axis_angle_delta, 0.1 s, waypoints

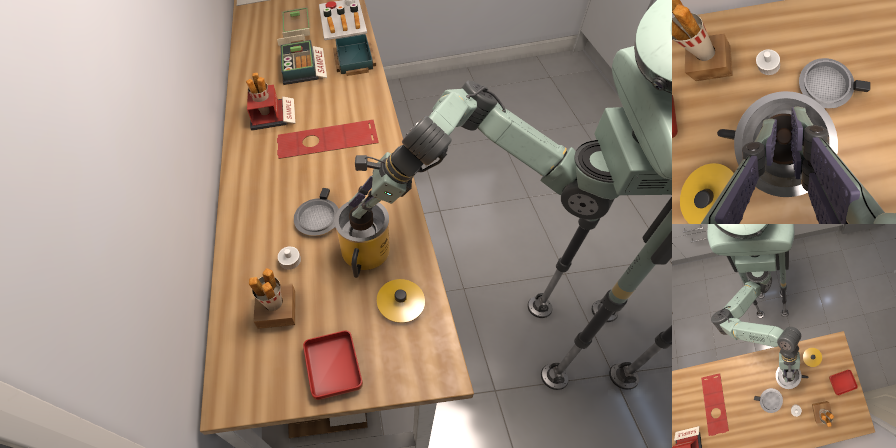R 783 141 177, 57 -2 -82, -4 -100 0, 15. Base. Camera 688 785 976, 14 -59 -79, -99 -8 -12

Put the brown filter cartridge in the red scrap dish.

position: 0.1 0.7 2.6; rotation: -0.35 -0.17 -0.92 1.1; gripper: 0.0
base: -0.1 0.0 0.0
